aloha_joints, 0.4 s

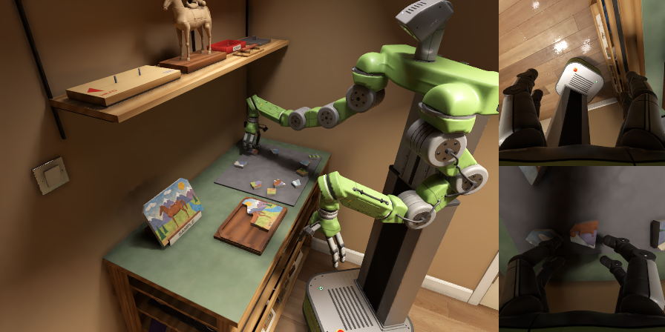R joints 55 47 8 40 144 114 34, 434 -685 858, 4 -2 -100, 59 81 1, 61, tips 18 -38 146, 18 39 146, -18 38 147, -18 -38 146. L joints -3 -47 75 90 108 161 -129, 357 180 909, 0 0 -100, 49 -87 0, 126, tips 18 74 147, 18 -74 147, -18 -74 147, -18 74 147. Torso joints 711. Base. Camera 729 864 1680, -15 -84 -52, -98 17 1
[-0.059, -0.823, 1.311, 1.563, 1.893, 2.809, -2.245, 1.00, 0.018, 0.074, 0.147, 0.018, -0.074, 0.147, -0.018, -0.074, 0.147, -0.018, 0.074, 0.147, 0.952, 0.824, 0.144, 0.702, 2.507, 1.988, 0.595, 0.49, 0.018, -0.038, 0.146, 0.018, 0.039, 0.146, -0.018, 0.038, 0.147, -0.018, -0.038, 0.146, 0.711, 0.000, 0.000, 0.000]

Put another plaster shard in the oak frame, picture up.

[-0.060, -0.823, 1.312, 1.562, 1.892, 2.810, -2.245, 1.00, 0.018, 0.074, 0.147, 0.018, -0.074, 0.147, -0.018, -0.074, 0.147, -0.018, 0.074, 0.147, 0.951, 0.825, 0.129, 0.700, 2.522, 1.956, 0.613, 0.49, 0.018, -0.038, 0.146, 0.018, 0.040, 0.146, -0.018, 0.038, 0.147, -0.018, -0.038, 0.146, 0.711, 0.000, 0.000, 0.000]
